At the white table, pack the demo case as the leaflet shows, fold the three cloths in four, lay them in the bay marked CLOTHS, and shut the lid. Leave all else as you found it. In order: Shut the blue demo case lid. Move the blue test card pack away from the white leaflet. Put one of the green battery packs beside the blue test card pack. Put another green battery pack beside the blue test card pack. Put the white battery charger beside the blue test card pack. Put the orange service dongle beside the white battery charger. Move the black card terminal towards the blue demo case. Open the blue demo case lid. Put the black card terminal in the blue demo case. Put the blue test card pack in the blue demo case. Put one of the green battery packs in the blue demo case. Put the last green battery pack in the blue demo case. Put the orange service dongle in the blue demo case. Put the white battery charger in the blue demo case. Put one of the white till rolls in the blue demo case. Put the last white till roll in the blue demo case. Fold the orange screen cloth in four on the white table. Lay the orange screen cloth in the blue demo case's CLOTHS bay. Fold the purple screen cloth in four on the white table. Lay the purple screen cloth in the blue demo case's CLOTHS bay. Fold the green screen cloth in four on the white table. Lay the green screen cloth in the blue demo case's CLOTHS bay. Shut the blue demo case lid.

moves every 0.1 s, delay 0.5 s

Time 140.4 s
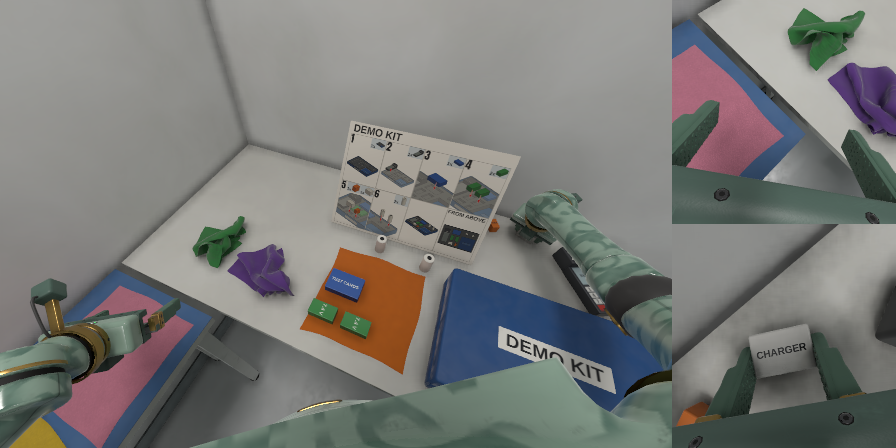C551 R643659363540587530561500421048e607587280 L412620295488574566598501518110e384587196 E488552

R492466491500498500500
R488464485500496500500
R484466480500494500500
R481469475500492500500e527479470
R479471472500491500500
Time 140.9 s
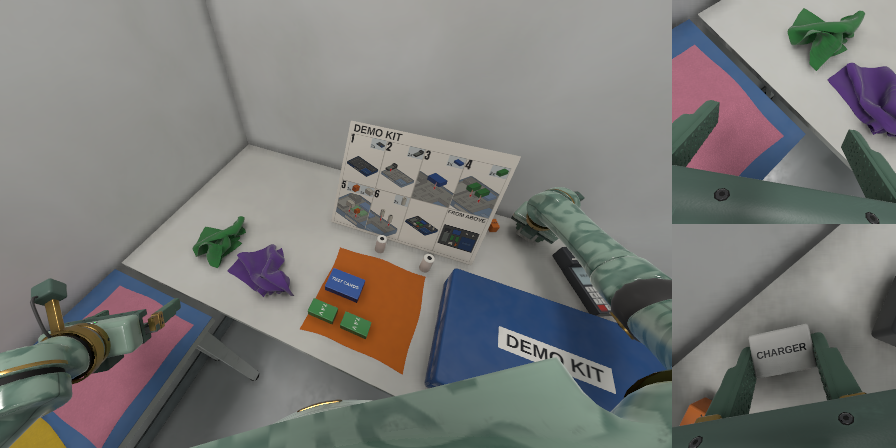C551 R643657363539587531561500421048e608586278 L412620295488574566598501518110e384587196 E488552

R478473472500491500500
R475475474500491501500
R470481477499490501500
R465487480499489500500
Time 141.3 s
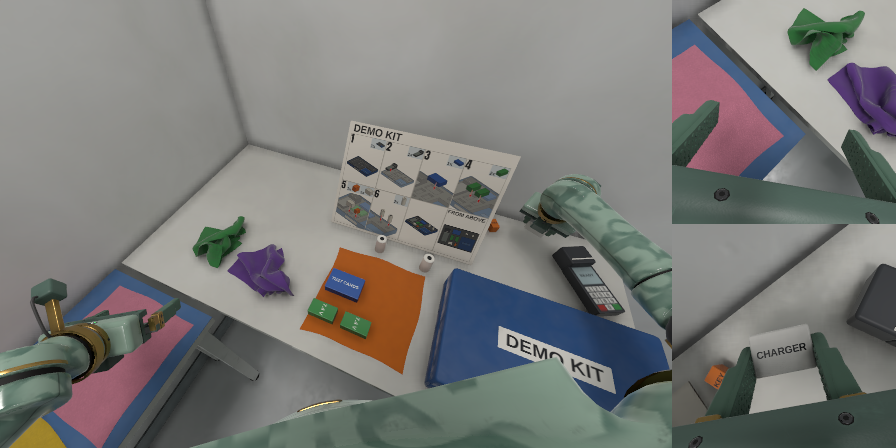C551 R638641356538586533566500425048e618583267 L412620295488574566598501518110e384587196 E488552

R460493484500489500500
R457498487500488500500
R455501487499488500500
R455501487499488500500
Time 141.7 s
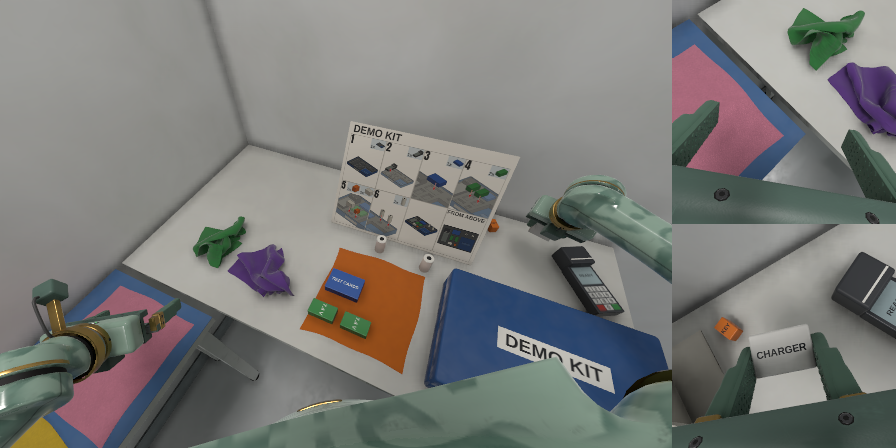C551 R627629345533586539576501434048e628571254 L412620295488574566598501518110e384587196 E488552

R455500488500488500500
R455500488500489501500
R455500487500488501500
R455500487500488500500
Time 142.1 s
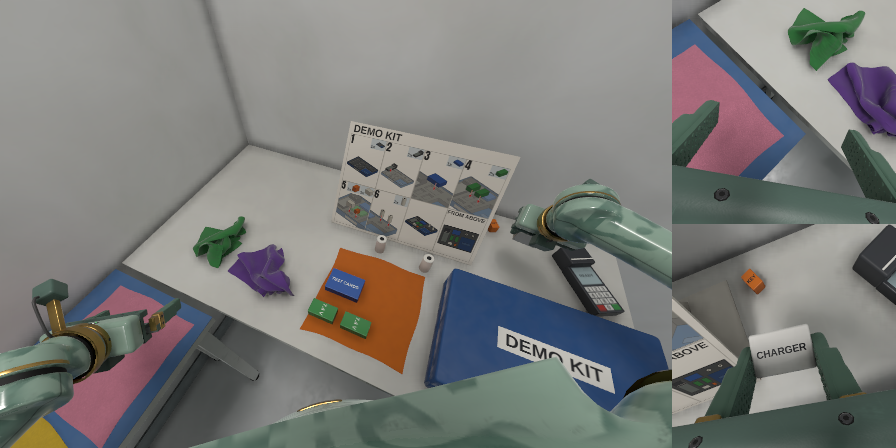C551 R613626338527586543585500447048e630569250 L412620295488574566598501518110e384587196 E488552

R455501489500488500500
R456503492500489501500
R456508497499490500500
R456512502499490500500
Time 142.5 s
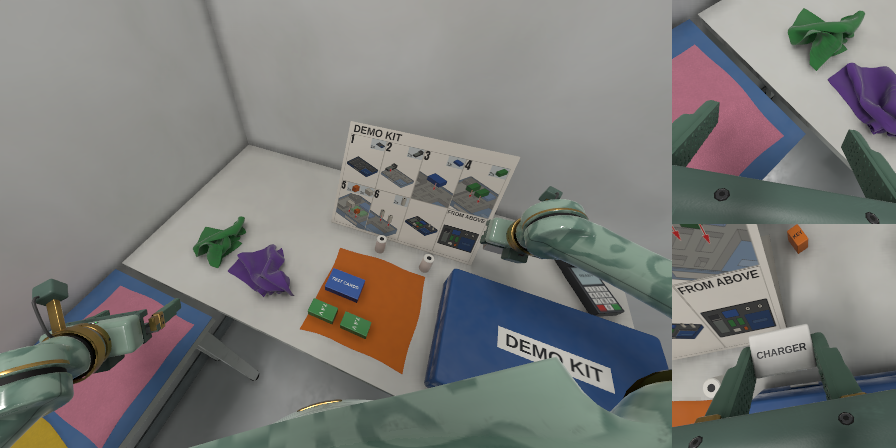C551 R590626332518586547594500465048e628574252 L412620295488574566598501518110e384587196 E488552

R457514506500490500500
R457515508500491501500
R458515508500491501500
R459517508500491500500
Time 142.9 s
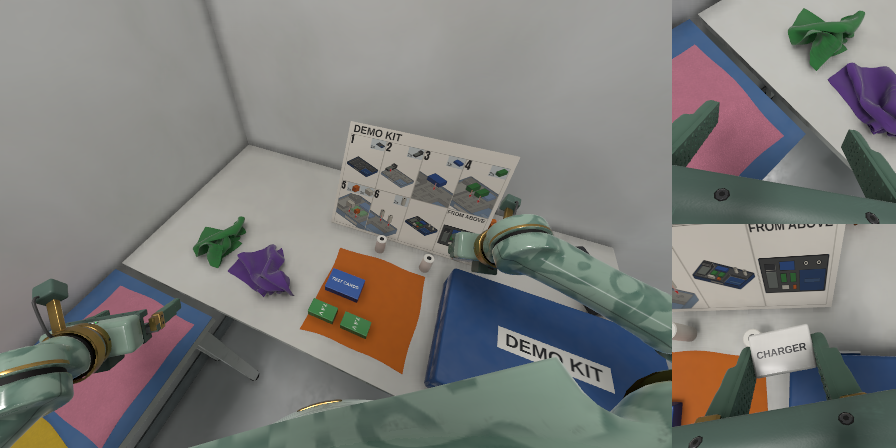C551 R570627327509586550598500482048e621583254 L412620295488574566598501518110e384587196 E488552

R465521506500492500500
R473527505500494501500
R486533503500497501500
R496536501
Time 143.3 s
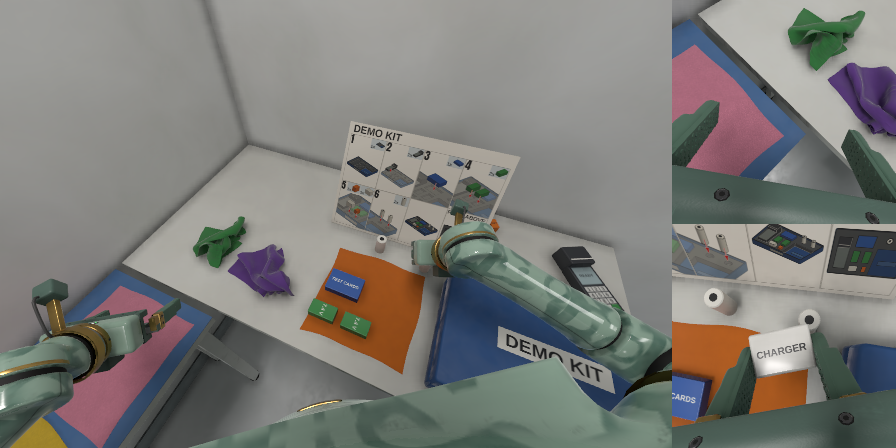C551 R550633330502587550600500497048e607596260 L412620295488574566598501518110e384587196 E488552

R500531499
R501524499
R502515499
R501507499500499500500
